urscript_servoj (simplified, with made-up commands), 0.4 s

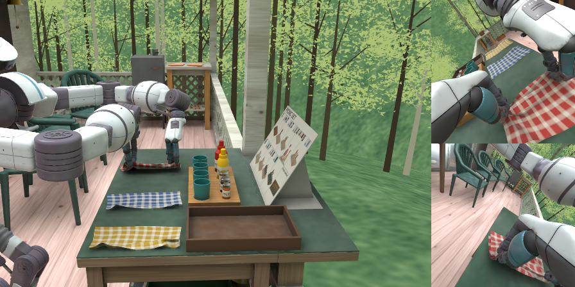R joints 124 5 -90 103 96 -53 -13, 488 333 55, -1 1 -100, -32 95 1, 0, tips 18 46 154, 29 61 154, 6 63 155. L joints 101 78 -63 105 112 -69 -50, 649 399 53, 0 2 -100, -32 95 2, 0, tips 22 -51 153, 32 -60 154, 6 -59 153. Torso joints 286. Base. Camera 1215 -1056 633, -24 92 -31, 97 26 1
right: servoj([2.1645, 0.0804, -1.5786, 1.7996, 1.6760, -0.9202, -0.2207])
right: rq_move(255)
right: set_thumb([0.018, 0.046, 0.154])
right: set_index([0.029, 0.061, 0.154])
right: set_middle([0.006, 0.063, 0.155])
left: servoj([1.7561, 1.3634, -1.0981, 1.8406, 1.9630, -1.2010, -0.8695])
left: rq_move(255)
left: set_thumb([0.022, -0.051, 0.153])
left: set_index([0.032, -0.060, 0.154])
left: set_middle([0.006, -0.059, 0.153])
set_torso([0.286])
set_base([0.000, 0.000, 0.0000])

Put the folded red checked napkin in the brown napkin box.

right: servoj([2.1708, 0.0788, -1.5832, 1.7981, 1.6821, -0.9151, -0.2211])
right: rq_move(254)
right: set_thumb([0.025, 0.080, 0.140])
right: set_index([0.028, 0.040, 0.145])
right: set_middle([0.007, 0.052, 0.149])
left: servoj([1.7585, 1.3628, -1.0973, 1.8404, 1.9634, -1.2048, -0.8676])
left: set_thumb([0.025, -0.077, 0.141])
left: set_index([0.028, -0.041, 0.145])
left: set_middle([0.007, -0.051, 0.149])
set_torso([0.287])
